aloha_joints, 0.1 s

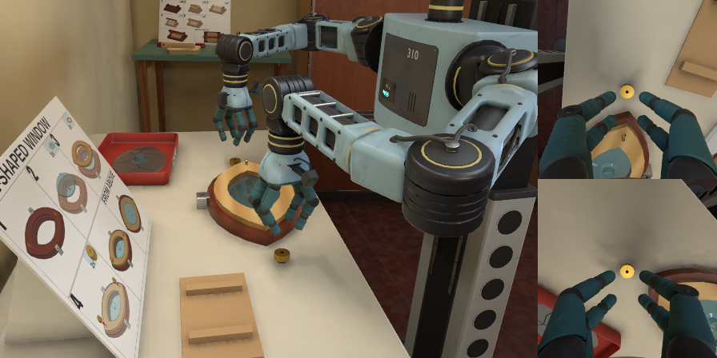R joints 67 83 -72 122 86 -88 -84, 384 -339 82, 0 0 -100, -54 84 0, 30, tips 19 -23 131, 19 23 131, -19 23 131, -19 -23 131. L joints 71 44 -76 121 -101 97 87, 384 121 83, 0 0 -100, 98 21 0, 29, tips 19 23 131, 19 -22 131, -19 -23 131, -19 22 131. Torso joints 665. Base. Camera 601 845 493, -23 -89 -40, -97 24 3
[1.247, 0.769, -1.332, 2.120, -1.763, 1.696, 1.522, 0.26, 0.019, 0.023, 0.131, 0.019, -0.022, 0.131, -0.019, -0.023, 0.131, -0.019, 0.022, 0.131, 1.172, 1.457, -1.252, 2.133, 1.493, -1.529, -1.474, 0.27, 0.019, -0.023, 0.131, 0.019, 0.023, 0.131, -0.019, 0.023, 0.131, -0.019, -0.023, 0.131, 0.665, 0.000, 0.000, 0.000]

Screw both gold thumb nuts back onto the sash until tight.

[1.202, 0.769, -1.347, 2.110, -1.815, 1.670, 1.737, 0.05, 0.019, 0.017, 0.130, 0.019, -0.012, 0.129, -0.019, -0.014, 0.129, -0.019, 0.013, 0.129, 1.134, 1.450, -1.276, 2.121, 1.456, -1.480, -1.702, 0.20, 0.019, -0.021, 0.131, 0.019, 0.021, 0.131, -0.019, 0.020, 0.131, -0.019, -0.020, 0.131, 0.664, 0.000, 0.000, 0.000]
